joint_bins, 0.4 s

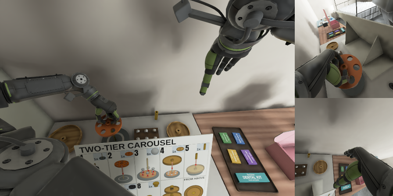R joints 115 14 -76 102 -99 102 -95, 426 22 443, 0 0 -100, 100 0 0, 96, tips 15 -12 123, 21 106 124, 4 106 125, -13 107 122, -28 104 102. L joints 60 97 -77 114 131 -66 -56, 269 340 181, -33 -17 -93, -44 90 -1, 11, tips 18 -29 107, 18 -64 108, 6 -45 62, -10 -43 56, -22 -41 51. Torso joints 467. Base. Camera 94 42 643, 63 34 -70, 48 -88 0

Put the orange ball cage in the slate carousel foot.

128 128 128 128 128 128 128 255 128 128 128 128 128 128 128 128 128 128 128 128 128 128 128 113 114 113 116 124 148 106 0 128 128 128 128 128 128 128 128 128 128 128 128 128 128 128 128 128 128 128
